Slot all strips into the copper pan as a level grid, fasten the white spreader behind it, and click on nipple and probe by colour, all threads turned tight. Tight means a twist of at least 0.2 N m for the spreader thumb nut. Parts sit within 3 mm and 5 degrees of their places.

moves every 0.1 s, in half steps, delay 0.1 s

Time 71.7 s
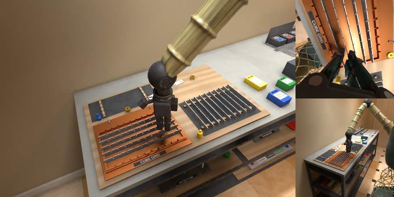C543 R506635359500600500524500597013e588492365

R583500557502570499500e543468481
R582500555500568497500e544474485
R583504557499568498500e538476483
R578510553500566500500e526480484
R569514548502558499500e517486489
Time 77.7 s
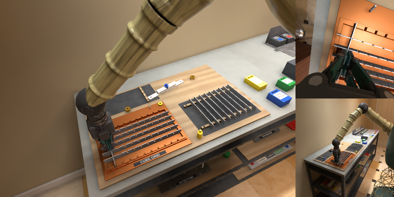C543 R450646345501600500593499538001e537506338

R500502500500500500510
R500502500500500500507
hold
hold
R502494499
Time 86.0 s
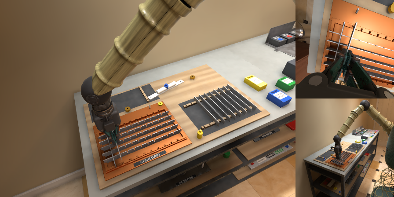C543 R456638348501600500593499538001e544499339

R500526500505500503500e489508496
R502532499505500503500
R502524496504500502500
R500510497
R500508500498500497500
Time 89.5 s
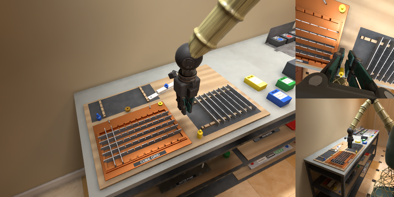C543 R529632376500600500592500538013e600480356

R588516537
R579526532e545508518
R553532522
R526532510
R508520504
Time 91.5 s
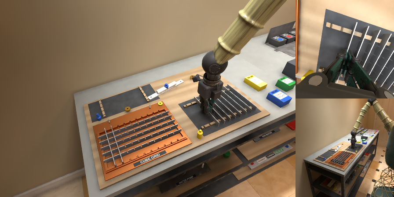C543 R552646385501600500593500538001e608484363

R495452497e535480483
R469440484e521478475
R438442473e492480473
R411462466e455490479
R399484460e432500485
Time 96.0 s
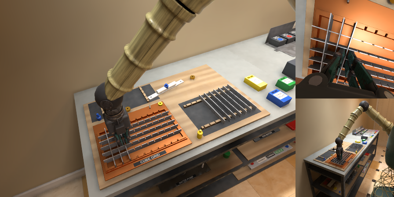C543 R463645351501600500592499538013e545500342

R552452520e558460515
R577466533e567460521
R592482539e568464525
R597496538e567470526
R595500539e566474525
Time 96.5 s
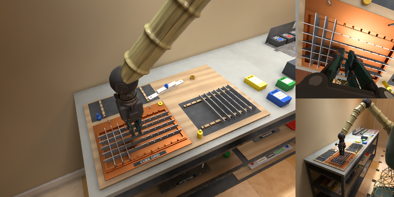C543 R481635358500600500593500538013e564489347

R595500539e566478522
R597498538e567480523
R597498538e569480522
R597500538e567482521
R596500541e568484518
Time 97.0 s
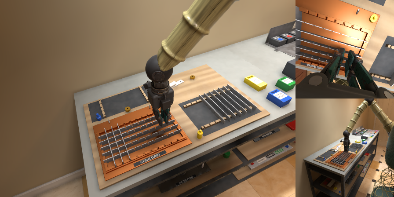C543 R507635368500600500592500538013e583483353

R595500539e569486516
R597500538e571488515
R597498538e574490513
R595500539e574492513
R595502539e574494513
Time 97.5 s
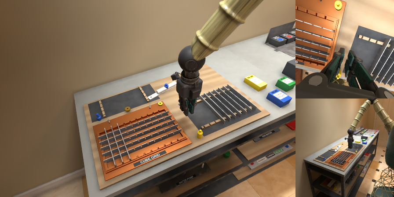C543 R534635378500600499592500538013e604480358

R594506538e568498512
R588510537e561502510
R569516529e542506510
R545522518e514508512
R523520510e496506508
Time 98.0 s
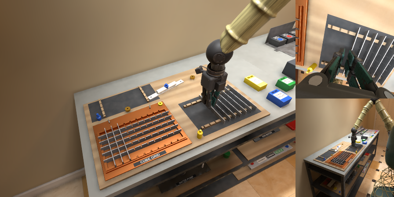C543 R557638387500600499592501538013e619481361

Re494502502
hold
hold
hold
hold
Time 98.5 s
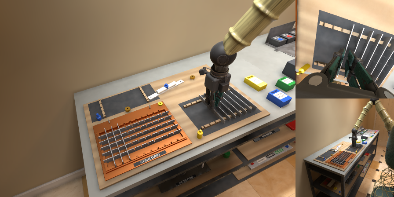C543 R559640388500600500592500538013e619482362

hold
R499500498
hold
hold
hold
R499518498
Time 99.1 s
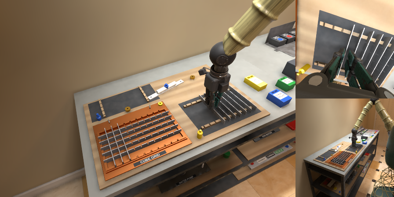C543 R558640388500600500592500538013e618482362

R499534498502500499500
R497530500
R499516498
R502506499
hold
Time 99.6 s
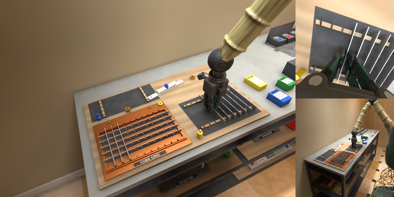C543 R558646388501600500592499538013e612484363

hold
R499500498500500500487
R499498498e508502504
hold
hold
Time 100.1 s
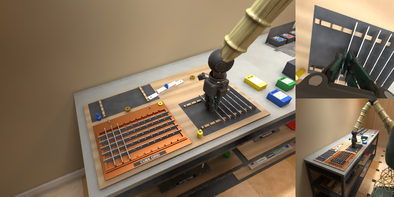C543 R558646388501600500592499538001e612484364

R499496498
R499474498
R495450497
R470438485
R439442474
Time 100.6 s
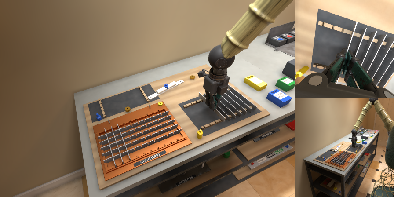C543 R558641388501600500592499538001e616482362

R411464466e459490481
R399486460e436502490
R398498458e423506490
R398498458e423508490
R398500456
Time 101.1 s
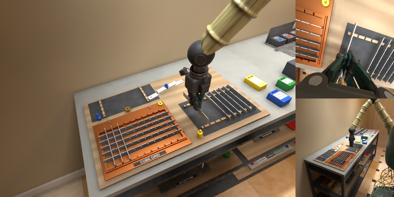C543 R532633378502600500592498538001e599480355

R398500458
R396500460
R396500460e429520488
R398500458
R398502458
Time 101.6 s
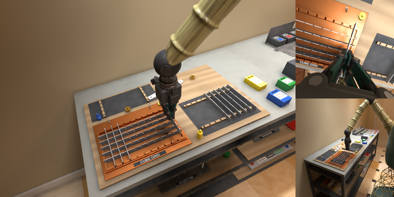C543 R504633367502600501592498538001e577484350

R397502457
R398502458e432528482
R402506460
R410510464
R435518473
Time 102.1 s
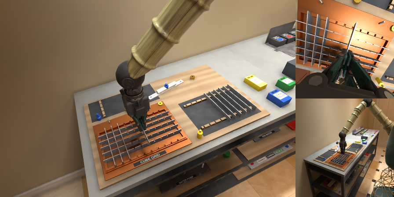C543 R477634356502600501593498538001e557491344

R461522483
R483514495
R497504500
hold
hold
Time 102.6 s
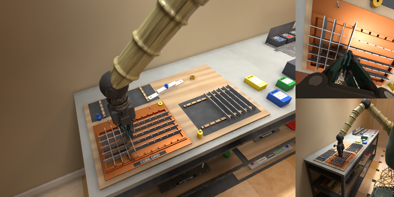C543 R469638353501600501592499538001e552494343

hold
hold
R501500502
R501500502
hold
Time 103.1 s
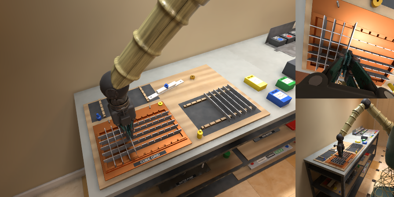C543 R469638353501600501592499538001e552494343

hold
R501504502
R503512500500500503500
R502526499502500503500
R502534499505500503500
R500524497
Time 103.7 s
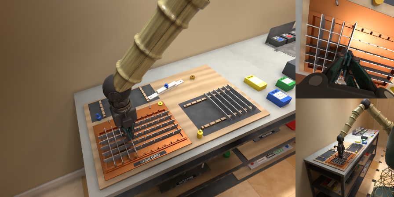C543 R469642354499600502593500538001e551495343

R499510496
R502508499496500498500
R501512502493500498500
R500510503
hold
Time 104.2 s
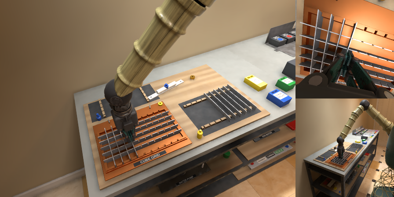C543 R469646354499600500592501538001e549498344

hold
hold
R500502500499500498510
R500502500499500498507e501504507
Re502504506
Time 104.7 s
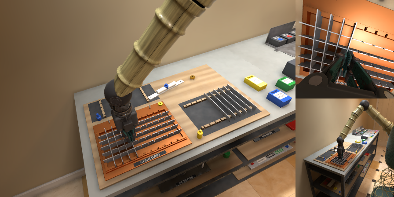C543 R469646353500600500592500538014e549499345

hold
R503486500
R507464502
R525448509e541466503
R553444519e561456510
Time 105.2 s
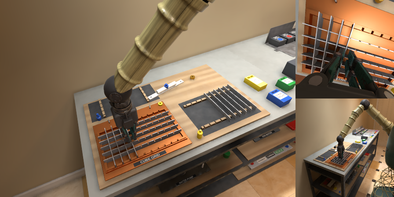C543 R470641354500600500592500538013e551497345

R576452532e575454514
R591470537e577462520
R595488539e574472523
R598496540e571476522
R598498540e570480521
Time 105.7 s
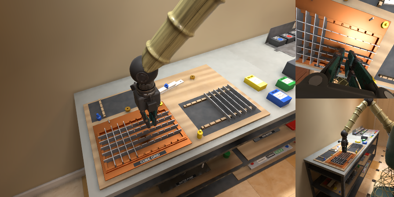C543 R493632363500600499592501538013e571486349

R597500538502500499500e569482519
R597500538e569484519
R598500540e572484517
R598500540e572488517
R598498540e575490514
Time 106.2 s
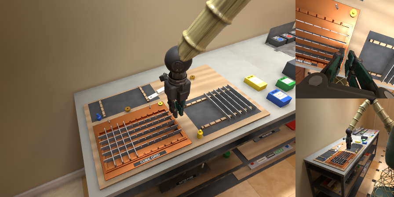C543 R523632374500600500592501538013e596480355

R598498540e574490513
R598500540e576494512
R596502541e574496510
R598504540e575498507
R592510539e566502509
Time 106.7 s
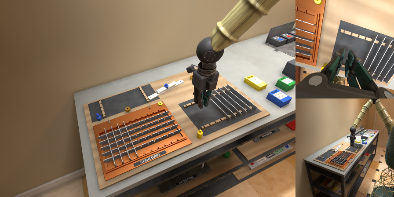C543 R547633384499600499592501538013e613479358

R587520536e553508512
R566530529e530512515
R539534517e501514514
R516528508e486510511
Re488504504
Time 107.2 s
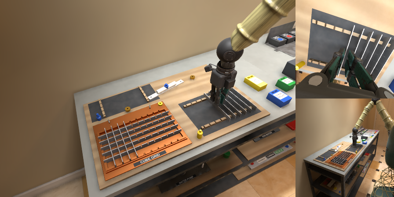C543 R565640391500600499592501538013e626482362

hold
R500498500502500499500
hold
hold
hold
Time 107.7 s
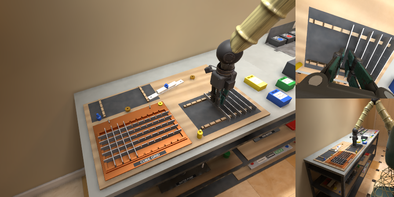C543 R565640391500600500592500538013e624482362

hold
R498498497
hold
hold
hold
R499518498
